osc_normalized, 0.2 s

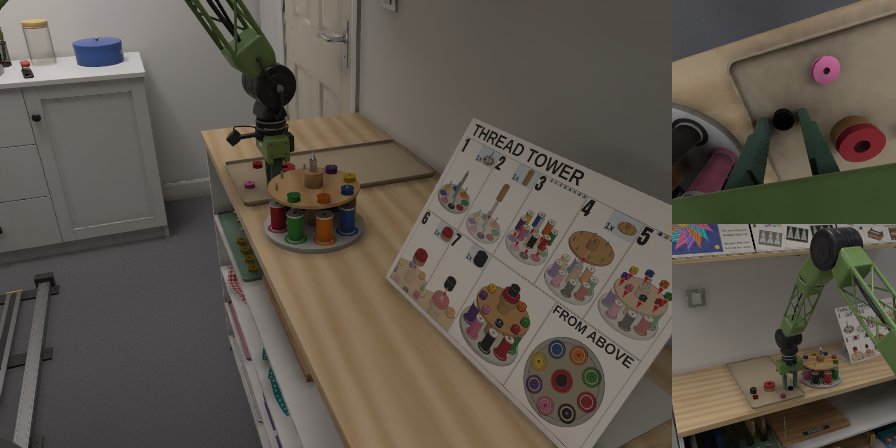R 847 100 830, 0 0 -100, 4 100 0, 36. Base. Camera 535 -995 1369, 34 81 -48, 92 -39 0

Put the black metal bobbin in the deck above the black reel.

[0.001, -0.003, -0.024, 0.000, 0.000, 0.000, 0.31, 0.000, 0.000, 0.000]
